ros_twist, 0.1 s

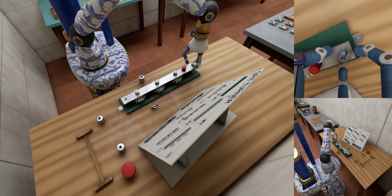R 397 443 910, 0 0 -100, 81 59 0, 44, tips 0 -30 147, 26 15 146, -26 15 146. Base. Camera 773 -45 1423, -51 26 -82, 52 85 -5

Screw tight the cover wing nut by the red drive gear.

twist: {linear: {x: 0.011, y: 0.020, z: 0.023}, angular: {x: 0.00, y: 0.00, z: 0.00}}
gripper: {position: 0.048}
thumb: {thumb_x: 0.000, thumb_y: 0.000, thumb_z: 0.000}
index: {index_x: 0.000, index_y: 0.000, index_z: 0.000}
middle: {middle_x: 0.000, middle_y: 0.000, middle_z: 0.000}
cmd_vel: {linear: {x: 0.000, y: 0.000}, angular: {z: 0.00}}
